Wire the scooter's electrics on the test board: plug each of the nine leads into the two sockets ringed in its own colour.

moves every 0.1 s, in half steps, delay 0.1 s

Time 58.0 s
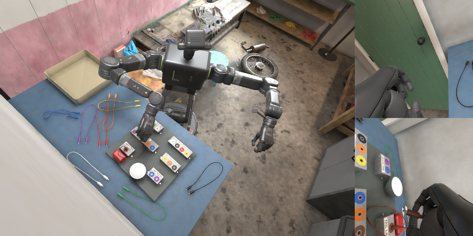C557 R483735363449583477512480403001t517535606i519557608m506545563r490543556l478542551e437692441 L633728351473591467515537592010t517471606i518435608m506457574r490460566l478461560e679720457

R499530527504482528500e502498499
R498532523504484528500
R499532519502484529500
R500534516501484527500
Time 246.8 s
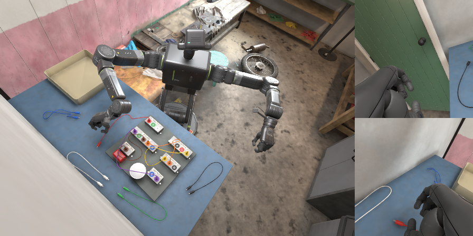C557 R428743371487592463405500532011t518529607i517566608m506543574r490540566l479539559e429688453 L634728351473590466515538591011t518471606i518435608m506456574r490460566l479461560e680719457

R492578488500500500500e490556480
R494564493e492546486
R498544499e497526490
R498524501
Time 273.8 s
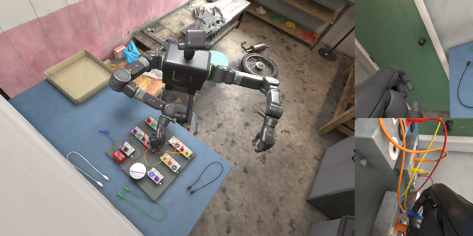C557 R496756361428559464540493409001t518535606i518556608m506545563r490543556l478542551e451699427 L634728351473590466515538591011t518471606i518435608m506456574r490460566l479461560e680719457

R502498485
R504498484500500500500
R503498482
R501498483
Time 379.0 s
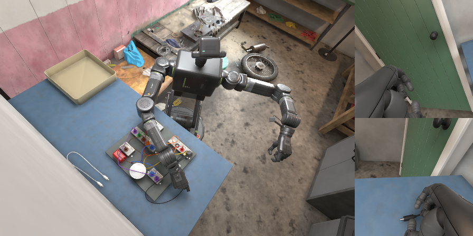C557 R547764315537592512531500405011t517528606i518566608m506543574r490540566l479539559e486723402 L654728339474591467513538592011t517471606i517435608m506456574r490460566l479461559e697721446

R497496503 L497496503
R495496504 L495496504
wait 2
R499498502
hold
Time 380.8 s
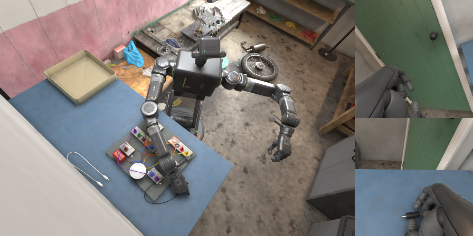C557 R549777312537592512532499405011t517528606i518566608m506543574r490540566l479539559e493730401 L654728339474590467513538592011t517471606i517435608m506456574r490460566l479461559e697721446

hold
hold
R499498502t500504501i500495500
R499496502
Rt500504500i500495500
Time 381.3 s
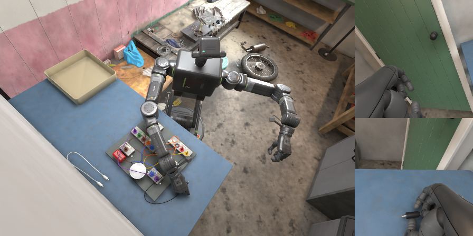C557 R549777312537592512532499405010t517529606i518565608m506543574r490540566l479539559e492730401 L654728339474591467513538592011t517471606i517435608m506456574r490460566l479461559e697721446

Rt500503500i501495500
Ri501495500
Rt500502500i501494500
Rt500499499i500498499
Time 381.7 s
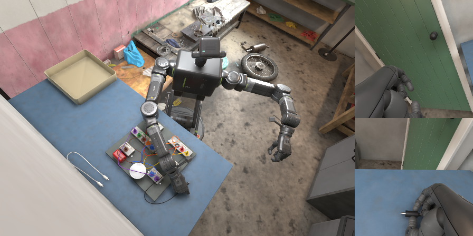C557 R549776312537592512532499405003t518533607i518559608m506543574r490540566l479539559e492730401 L654728339474591467513538592011t517471606i517435608m506456574r490460566l479461559e697721446

R499496502t500502498i500496497m500500498r500500498l500500499
R499492502t501506496i501494495m500500497r500500497l501500497
R499484502500500500500i501493497m500500497
R499470502501500502500t500504499i501496499m500500497r500500497
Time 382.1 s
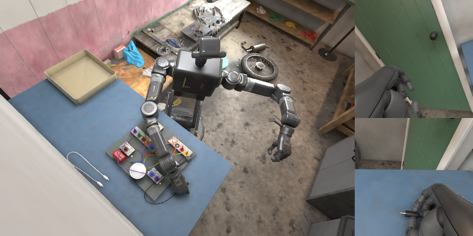C557 R549776312537592512532499405002t518533606i519557607m506543572r490540564l479539558e492730401 L654728339474591467513538592011t517471606i517435608m506456574r490460566l479461559e697721446

R499458504500502506500t500503499i501497499m500500497r500500497l500500498
R501438504496504516500m500500497l500500498e501448498
R503422503494506524500m500500497r500500497l500500498e512430497
R503408503495508533500i500497499m500500497r500501498l500501498
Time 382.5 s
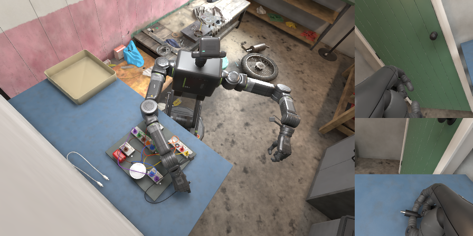C557 R549768312532594511531500405001t518534606i519556607m506543569r490540561l479539555e492724401 L654728339474591467513538592011t517471606i517435608m506456574r490460566l479461559e697721446

R506404507493510535500
R504404507494510537500m500501498
R502412514494510537500r499501499l500501499
R495432533494510537500
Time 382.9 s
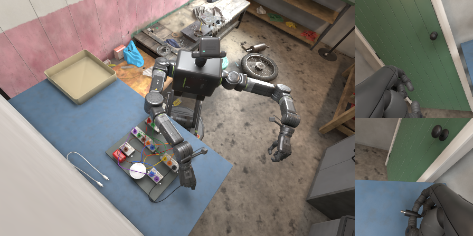C557 R549749312508600505524503403001t518534606i519557608m506544566r490541559l479540553e498707401 L654728339474590467513538592011t517471606i517435608m506456574r490460566l479461559e697721446

R486454556494510537500i501496498e489432520
R477474575494510537500t500504498i501495497m500500499r500501498l500500499
R474488586494510537500t500505498i501494497m500500498
R474494592496508537500t500506497l500501499
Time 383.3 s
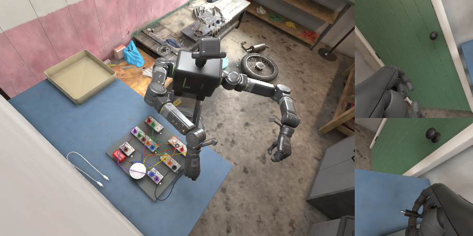C557 R546738322481598500516503401002t518534606i519557608m506544565r490542558l478541553e497693405 L654728339474591467513538592011t517471606i517435608m506456574r490460566l479461559e697721445

R474496594496508537500i501493497r500501499
R475496596496510537500t500507496i501493496e493452527
R474498594496510537500t500508496i501492496e507452525
R474498592496510537500l500500499e515454525
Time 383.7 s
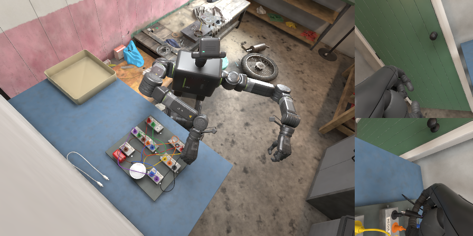C557 R539737341456590497509501400001t518534606i519556608m506544563r490543556l478542551e492682411 L654728339474591467513538592011t517471606i517435608m506456574r490460566l479461559e697721445

R476502592496510537500
R479514581494510537500
R483528565496510537500
R491542542496510532500
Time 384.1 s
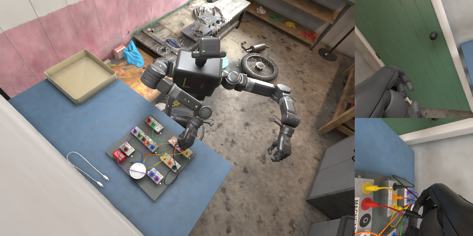C557 R532738359434575496502496400001t518534606i519556607m506544563r490543556l478542551e495674416 L654728339474591467513538592011t517471606i517435608m506456574r490460566l479461559e697721445

R498550521497508526500
R501546510499504519500t500507497i501493497e536540471
R499532504501502510500t500505498i501496498e516536477
R499516502499502504500t500504498l501499501e506524486
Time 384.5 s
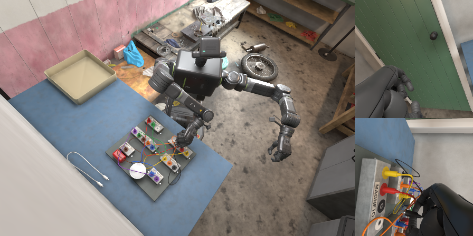C557 R531747365420560498497493400001t518534606i519556608m506544563r490543556l478542551e504679412 L654728339474591467513538592011t517471606i517435608m506456574r490460566l479461559e697721445

Ri501496498m500500501r500500501
Rl501499502
Rm500500502
R499498502
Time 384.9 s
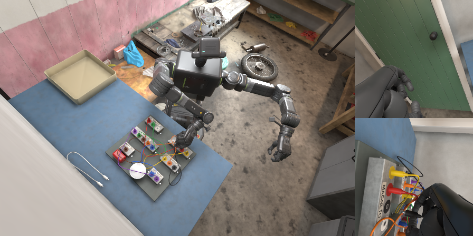C557 R531749365419558499497493400001t518534607i519556608m506544564r490543557l478541552e505682410 L654728339474591467513538592011t517471606i517435608m506456574r490460566l479461559e697721445

R499502502
R500512500e495520489
R499524498e493536481
R499528498e493538481
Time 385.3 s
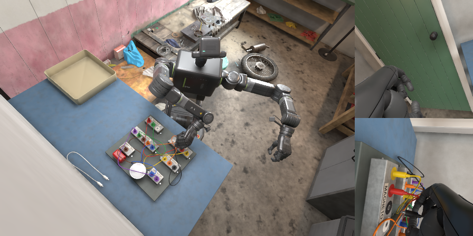C557 R531750365419558499497493400002t518534607i519556608m506544565r490543557l478541552e505683409 L654728339474590467513538592011t517471606i517435608m506456574r490460566l479461559e697721445

R500524500e496534485
R499516502e495526489
R499512502e495522491
R499506502e496518493
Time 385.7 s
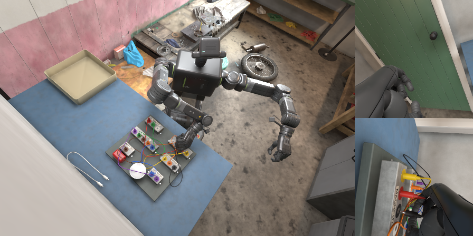C557 R531756365419558499497493400002t518534607i519556608m506544565r490543557l478541552e503690406 L654728339474591467513538592011t517471606i517435608m506456574r490460566l479461559e697721445

R501504504e496522493
R505504503e498522492
R507502502e504520493
R509500502t500505498r500499500e507516494
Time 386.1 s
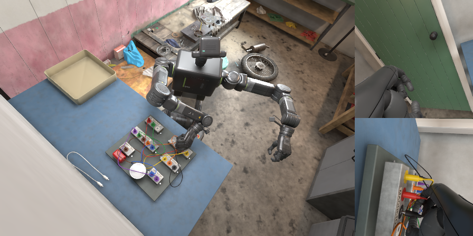C557 R532757365419559499496493400002t518534607i519556608m506544565r490543557l478541552e502695404 L654728339474591467513538592011t517471606i517435608m506456574r490460566l479461559e697721446

R511500503i501494497m500500499e505516495
R505500503t501506497r500500499l500501499e501514496
R499500502t501507497i501493497m500500498e499506498
Ri501494497
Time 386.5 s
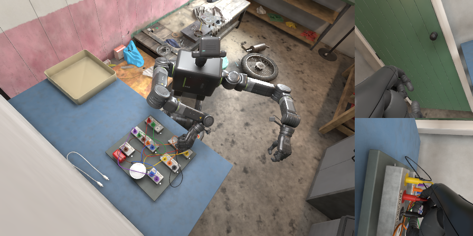C557 R533757365419558499497493400001t517534607i519556608m506544564r490542557l478541552e502698403 L654728339474590467513538592011t517471606i517435608m506456574r490460566l479461559e697721446

Ri501493497m500501499r500501499l500500499
Rt501508496i501492496
Rt502509496
Rt502512494i502489494l501500500
